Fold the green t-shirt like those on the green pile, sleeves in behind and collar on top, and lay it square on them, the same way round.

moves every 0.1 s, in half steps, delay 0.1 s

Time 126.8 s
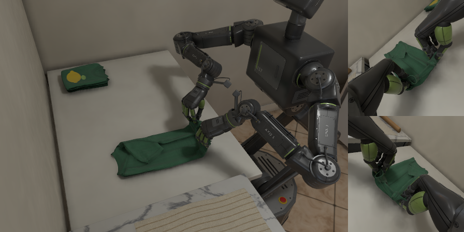C541 R527707479503599485426492434001t517533624i522550625m502547625r488547621l472549609e517670575 L539708452491599513599508507000t512456623i522447626m505439624r488449621l473447610e620683396

R466462490 L467462486502496501500
R466464490498502499500 L470462487502496501500e475480500
R468464490498504499500 L470464487504496499500
R468464490497504497500 L470466487
R469466492497502497500 L470466487502498499500
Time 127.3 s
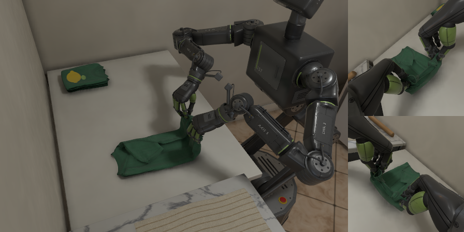C541 R518698475504598482423492436001t517533624i522550625m502547625r488547621l472549609e516665574 L530698448490598515599508510000t512456623i522447626m505439624r488449621l473447610e613679396

R471468491497502497500 L470466489504498499500
R471470491497504497500 L473468491504496499500
R473470491 L475472490504496499500
R475474492499502498500 L475474492
R480478493499502496500 L477476491502498499500
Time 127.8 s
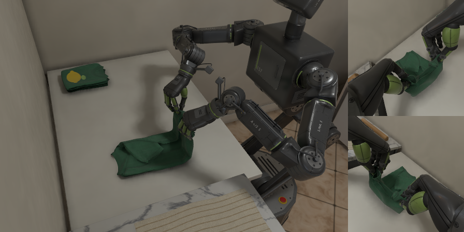C541 R510689472507598480422493438001t517533624i522550625m502547625r488547621l472549609e516662572 L521689444491598519599506513000t512456623i522447626m505439624r488449621l473447610e606675397

R482480494497502497500 L482480494504498499500
R489486497 L491488496
hold
hold
hold
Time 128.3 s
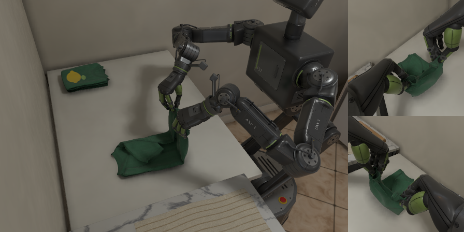C541 R506685470509597479421494439001t517533624i522550625m502547625r488547621l472549609e515660571 L517686442492597521599505514000t512455623i522447626m505439624r488449621l473447610e603674398

hold
hold
R501500504
hold
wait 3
B503500500
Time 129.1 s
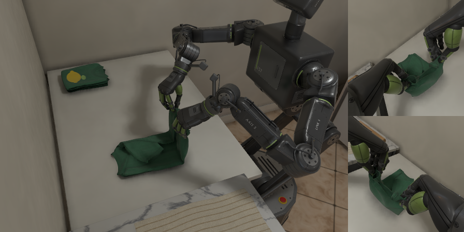C541 R506686471509597479421494439001t517533624i522550625m502547625r488547621l472549609e515660571 L517686442492597521599505514000t512455623i522447626m505439624r488449621l473447610e603674398

B513500500
B526500500
B535500500
B537500500
B529500500
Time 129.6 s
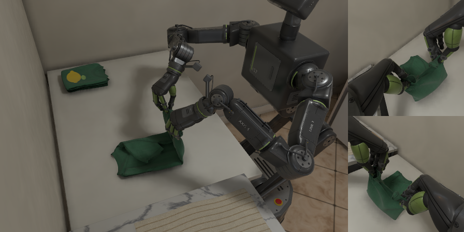C541 R497685467508597479421494439001t517533624i522550625m502547625r488547621l472549609e506660567 L509685439491597521599506514000t512456623i522447626m505439624r488449621l473447610e594674394

R507494504500500500500 B515500500
hold
hold
hold
hold
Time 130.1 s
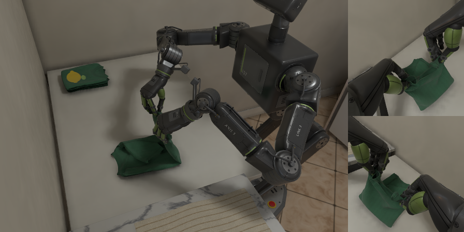C541 R490685464509597479421494439001t517533624i522550625m502547625r488547621l472549609e499660564 L502685436491597521599506514000t512455623i522447626m505439624r488449621l473447610e587673391

hold
hold
hold
hold
hold
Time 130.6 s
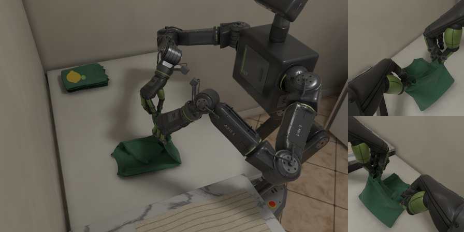C541 R489686464509597479421494439001t517533624i522550625m502547625r488547621l472549609e499660564 L501686435492597521599505514000t512455623i522447626m505439624r488449621l473447610e587674391

hold
R493506498 L493506498
R486512495 L487512497
R482516494 L482514494
R480516493 L480516495
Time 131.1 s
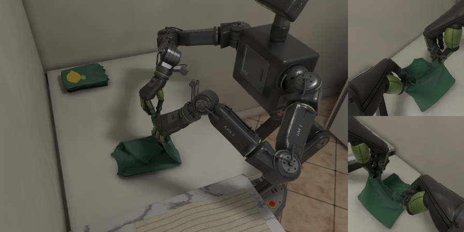C541 R488687463509597479421494439001t517533624i522550625m502547625r488547621l472549609e499661563 L500687435492597521599505514000t512455623i522447626m505439624r488449621l473447610e586674392

R480520493 L478520493
R478522493 L477522491
R475524492 L475524492
R473526491 L473526491
R470530489499502498500 L470528489502498499500
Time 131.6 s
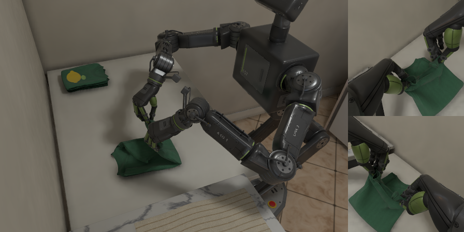C541 R481693460509597479421494439001t517533624i522550625m502547625r488547621l472549609e500664562 L493693432492597521599505514000t511455623i522447626m505439624r488449621l473447610e584677394

R468530490498504494500 L470530489504498499500
R468530490498502494500 L470530489505498497500
R470530489498502494500 L472530489507496494500
R473528492498502494500 L475528490
R478526493498502494500 L477528490503498497500
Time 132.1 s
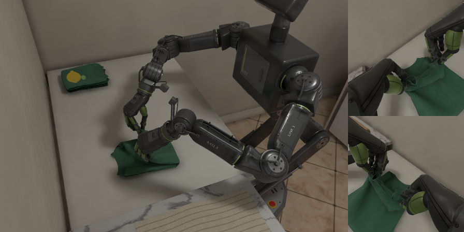C541 R473702457513597479419498441001t517533624i522550625m502547625r488547621l472549609e500668557 L485702429495597525599501516000t511455623i522447626m505439624r488449621l473447610e580680397

R480524493500502494500 L480524493503500497500
R482522494 L482522492503500497500
R484518494499500496500 L484518494503500497500
R486518495499500496500 L486516495501500498500
R489514497 L489514497501500498500
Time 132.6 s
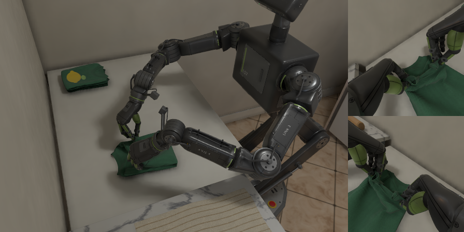C541 R467709454518596478419502441001t516533624i522550625m502547625r488547621l472549609e501671553 L479710426498596529599497516000t511455623i522447626m505439624r488449621l473447610e576681401

R491512498501500498500 L491512498
hold
R501500502
hold
hold
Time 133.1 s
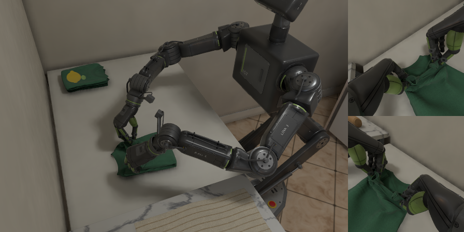C541 R465712453520596479419504441001t516533624i522550625m502547625r488547621l472549609e502672551 L477712426499596529599496516000t511455623i522447626m505439624r488449621l473447610e575682402

hold
R498502499 L496502499499500498500
R493506498499500498500 L491506498
R489508497 L489508497501500498500
R487508497501498498500 L488508495501500498500
R489508497501498498500 L491508496501500498500
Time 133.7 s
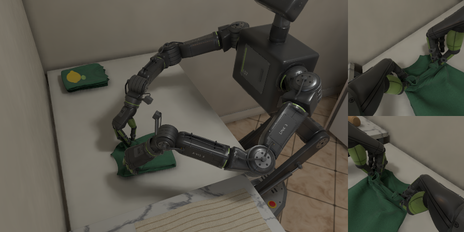C541 R463714453521595479419505441001t517533624i522550625m502547625r488547621l472549609e502672549 L475714425500595530599495516000t511455623i522448626m505439624r488449621l473447610e573681404

R491506498501500498500 L491506498501502498500
R496502499
L500498500
hold
hold
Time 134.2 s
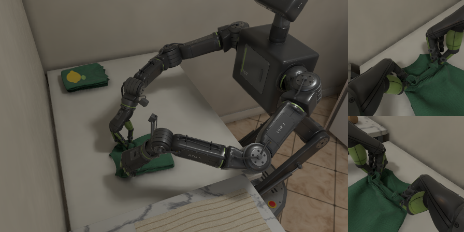C541 R461716452523595480420507441001t517533624i522550625m502547625r488547621l472549609e503672546 L473716424502595531599493515000t511455623i522448626m505439624r488449621l473447610e571681405

hold
Rt503533485i497482491m503493495r499503501l499503501 Lt507473485i497521490m500504498r499498501l499498500
R501500502t500515494i499501499m501506499r499510501l498512502 Lt505494496i499504497m500496500r499488502l499493501
Rt499493500i500519501m500524501r499525501l499524501 L501498502498500501500t504519501i499485500m500487501r499476501l499482501
Rt498483500i500524500m499526500r499527500l500523500 L500498500t504529502i499478499m500485501r501481500l500479500
R500498500499500502500t498477501i499521499m500523499r501520500l502518498 L500498500499498502500t504532502i499478499m500488501r501490499l500485499
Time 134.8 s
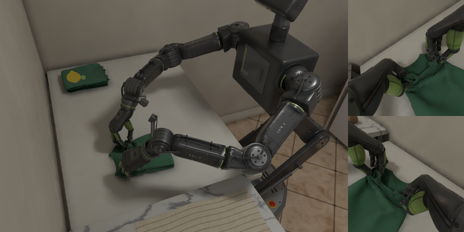C541 R461716452523595480420507441011t517534623i522560626m503561626r487562623l470565611e503672546 L473716424502595530599493515010t514462623i522442626m504432624r487434623l471436611e571681405

Rt499485501i499514499m501512499r501510499l501510499 L499498502t501517501i499485499r501493499l501491499
R501500502499500502500t500495500i499505499m500504500l501506499 L499498502499500502500t500505500i500494500l501494499
R498500501499502504500i500501500 L498498501499500504500
R496500501498502507500t500502500e498496501 L498500499497498505500t500498500
R496498499498502507500 L495500497497498505500i500501500
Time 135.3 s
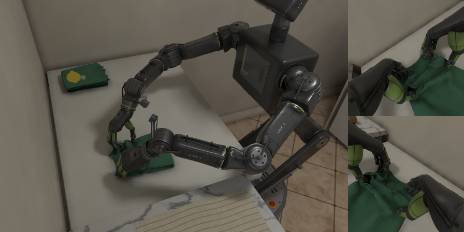C541 R460716451520596479419504442046t515516624i521577625m504577625r488578622l472579609e503673546 L472716424499596529599496516046t515484624i521422625m504423625r488423622l472421609e571681405

R491496496498502509500 L491500498496498507500
R488498495498502509500 L487500497494496510500
R486500493497502511500 L484498496494496510500
R482500494497504511500 L482498494494498510500
R480500493497504511500 L480500493495496512500
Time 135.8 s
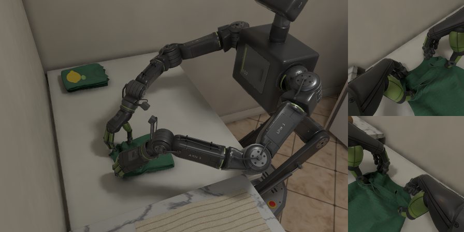C541 R456717450511597476418496443045t515517624i521577625m504577625r488578622l472580609e503672546 L468716422491597525598504519045t515483624i521423625m504423625r488423622l472421609e571682406

R477498491495504512500 L477500491495496512500
R477498490495506512500 L475498492495496512500
R475498490495506512500 L475496490495494512500
R475498492495506512500 L475496492497494511500
R477498491495506512500 L476496494497494513500
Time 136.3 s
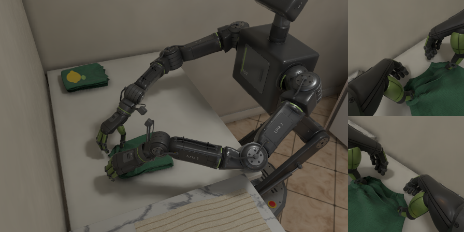C541 R449717447500596472416485448045t515517624i521577625m504577625r488578622l472580609e504673543 L460717419480596519596515523045t515483624i521423625m504423625r488423622l472421609e569683408

R477494491495506512500 L477494491495494514500
R480490493495506514500 L479490491495494514500
R484486496495504512500 L484486496497496511500
R491484498496502507500 L491484498498496507500
R496480501 L498480501
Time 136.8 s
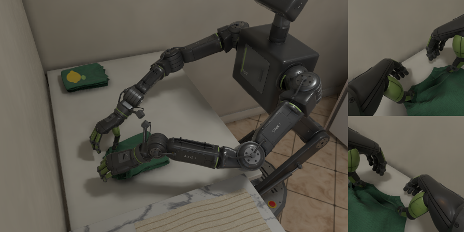C541 R443715444488594468416474453045t515517624i521577625m504577625r488578622l472580609e505674540 L454715416469594515593526527045t515483624i521423625m504423625r488423622l472421609e568684410

R502474501 L503474503e496486493
R507470502499500498500 L507470502499500498500
R509470504501500498500e494480502 L509470504
R510468506503500497500 L510468506501502496500
R512466505501498496500 L512466505503502495500
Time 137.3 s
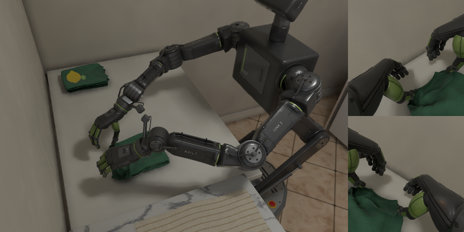C541 R443708444489594468416474453045t515517624i521577625m504577625r488578622l472580609e503671541 L455708416469594514593526527045t515483624i521423625m504423625r488423622l472421609e568681408

R514468507502498493500 L514468505502502493500
R514470507502498493500 L514470507502502493500
R510478506 L510478506
hold
hold
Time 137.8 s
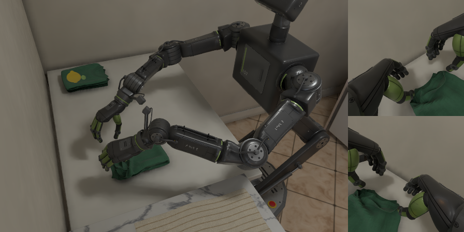C541 R446701446493595470415479451045t515517624i521577625m504577625r488578622l472580609e502667543 L458702418474595517594521526045t515483624i521423625m504423625r488423622l472421609e567677407

hold
R502504501501498498500t500495500i500505500m500505500r500505500l500505500 L503502503501500498500t500505500i500495500m500495500r500494500l500494500
R504508501505496495500 L507506504500498494500
R504510501504494493500t500495500i500505500 L509510504502496491500i500495500l500496500
R504512501506494490500 L510512506504494491500l500499500
R505514503506494490500 L512514505503494489500
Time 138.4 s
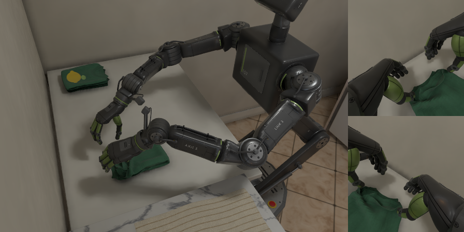C541 R446703445498596472416483449054t515512624i521581625m504582625r488582622l472584609e502667541 L459703418477596518595517528054t515487624i521419625m504418625r488418622l472416609e567677407

R504514501506492490500 L512516507503494489500
R504516501508492490500 L512516507503494489500
R505516503508492490500 L514518505503494487500
R507514502506492492500 L512516505503494489500
R505512503506492492500 L510512506504496491500
